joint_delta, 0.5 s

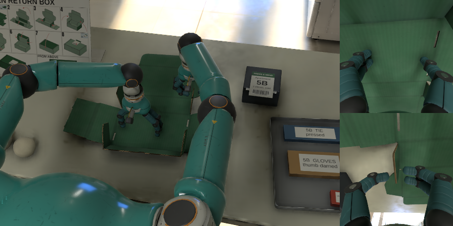R joints 108 28 -71 36 81 -81 -63, 706 -105 52, 12 0 -99, -8 100 -1, 28, tips 0 -23 129, 12 20 130, -12 23 130. L joints 109 39 -86 81 90 -76 -25, 553 42 18, 0 -1 -100, 1 100 -1, 106, tips 0 62 146, 12 -61 146, -12 -61 146. Torso joints 380. Base. Camera -245 -333 1061, 63 21 -75, 25 -97 -6

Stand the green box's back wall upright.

R492487501477495513489492t500504500i500497500m500494499 L488498497496499510495485t500496501i500502500m500500501 B500500500
